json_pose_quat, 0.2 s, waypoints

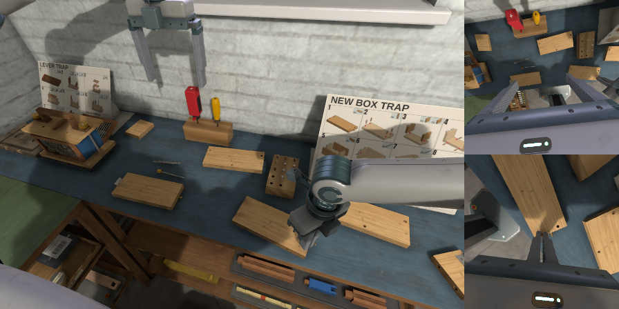R 425 -253 45, 0 0 -100, 70 -71 0, 6. L 592 131 377, 0 0 -100, 0 -100 0, 128. Base. Camera 123 -168 636, 67 23 -70, 29 -96 -4
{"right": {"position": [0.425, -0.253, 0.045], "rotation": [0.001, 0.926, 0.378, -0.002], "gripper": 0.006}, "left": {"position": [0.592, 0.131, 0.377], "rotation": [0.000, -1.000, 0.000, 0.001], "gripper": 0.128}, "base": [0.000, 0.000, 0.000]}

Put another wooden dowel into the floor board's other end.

{"right": {"position": [0.425, -0.254, 0.036], "rotation": [0.001, 0.926, 0.378, -0.001], "gripper": 0.000}}
